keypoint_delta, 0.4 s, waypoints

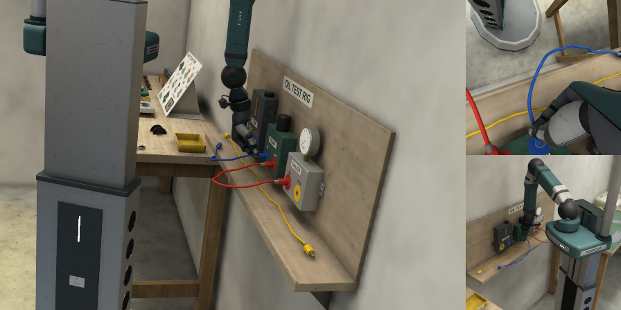R 133 491 1487, 65 60 -47, -26 76 60, 0, tips 20 40 124, 16 57 126, 6 45 63. Base. Camera 584, 4 32 95, 99 -13 0

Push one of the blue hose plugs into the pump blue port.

R492498507496496489496506499t495491500i500506500m500499510 B500500500
